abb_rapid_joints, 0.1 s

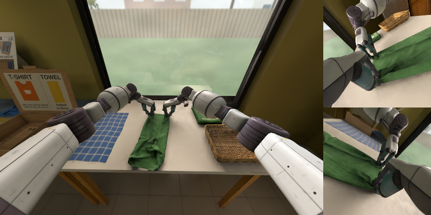R joints 98 23 -70 55 103 -59 -56, 926 -50 24, 3 11 -99, 28 95 12, 0, tips 20 46 154, 32 62 155, 6 63 155. L joints 103 19 -74 37 115 -72 -79, 940 95 24, 0 -11 -99, -6 99 -11, 0, tips 19 -47 153, 27 -64 155, 6 -61 153. Torso joints 412. Base. Head 0 35. Camera 232 0 581, 82 0 -57, 0 -100 0
T_ROB_R: MoveAbsJ [98.1,23.4,-69.8,54.6,102.8,-59.5,-56.1], vmax, fine, tool0;
T_ROB_R: g_MoveTo 0.0;
T_ROB_R: Set_thumb [20.5,46.0,154.3];
T_ROB_R: Set_index [32.1,61.6,154.7];
T_ROB_R: Set_middle [5.5,62.8,154.7];
T_ROB_L: MoveAbsJ [102.9,18.5,-74.4,36.7,115.2,-71.6,-79.2], vmax, fine, tool0;
T_ROB_L: g_MoveTo 0.0;
T_ROB_L: Set_thumb [19.3,-46.5,153.5];
T_ROB_L: Set_index [27.5,-64.1,155.2];
T_ROB_L: Set_middle [6.2,-60.6,153.1];
Set_torso [412.2];
Set_base [0.0,0.0,0.0];
Set_head [0.0,34.9];

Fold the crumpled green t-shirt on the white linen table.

T_ROB_R: MoveAbsJ [98.1,23.3,-69.9,54.5,102.8,-59.4,-56.1], vmax, fine, tool0;
T_ROB_R: Set_thumb [24.2,76.4,142.6];
T_ROB_R: Set_index [28.3,42.9,146.3];
T_ROB_R: Set_middle [6.5,53.5,150.2];
T_ROB_L: MoveAbsJ [102.8,18.3,-74.4,36.4,115.2,-71.6,-79.3], vmax, fine, tool0;
T_ROB_L: Set_thumb [24.0,-74.3,142.9];
T_ROB_L: Set_index [28.9,-43.5,146.4];
T_ROB_L: Set_middle [6.7,-54.1,149.8];
Set_base [0.0,-0.1,0.0];
